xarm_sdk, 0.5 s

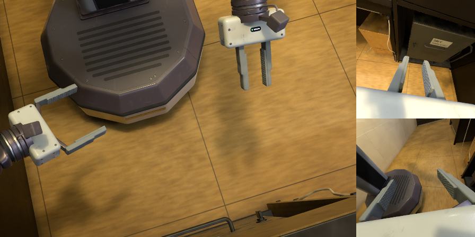R 349 -116 547, -31 87 -39, 94 33 0, 104. L 426 224 627, 82 -8 -57, -9 -100 2, 32. Camera 603 13 1276, -24 7 -97, 29 96 0
right.set_servo_cartesian([349.1, -116.1, 546.7, -179.6, -67.2, 108.9])
right.set_gripper_position(850)
left.set_servo_cartesian([426.0, 223.7, 626.5, 177.9, -55.1, -3.2])
left.set_gripper_position(263)

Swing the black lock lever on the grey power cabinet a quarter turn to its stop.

right.set_servo_cartesian([357.0, -108.0, 541.5, -177.7, -68.2, 108.1])
left.set_servo_cartesian([526.3, 201.4, 685.2, 180.0, -48.7, -2.1])
